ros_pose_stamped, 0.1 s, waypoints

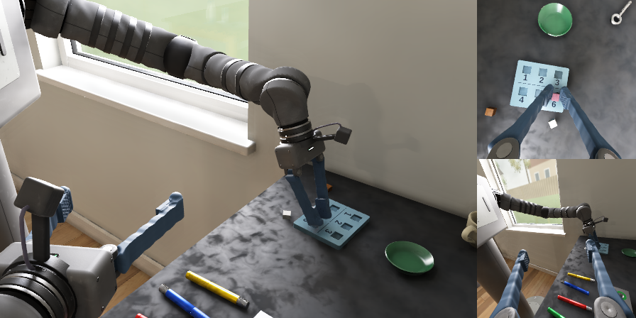R 387 -249 259, 9 99 -13, 100 -9 3, 124. L 669 44 38, 30 -24 -92, -62 -78 0, 15. Camera 554 -656 553, -5 87 -49, 100 6 0
right_pose: {position: {x: 0.3872, y: -0.2490, z: 0.2589}, orientation: {x: -0.546, y: -0.514, z: -0.496, w: 0.437}}
right_gripper: {position: 0.1240}
left_pose: {position: {x: 0.6688, y: 0.0437, z: 0.0380}, orientation: {x: 0.926, y: -0.323, z: 0.186, w: 0.065}}
left_gripper: {position: 0.0146}

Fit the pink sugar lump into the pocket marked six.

right_pose: {position: {x: 0.3872, y: -0.2491, z: 0.2588}, orientation: {x: -0.546, y: -0.514, z: -0.496, w: 0.437}}
left_pose: {position: {x: 0.6680, y: 0.0432, z: 0.0303}, orientation: {x: 0.925, y: -0.325, z: 0.186, w: 0.065}}
left_gripper: {position: 0.0108}
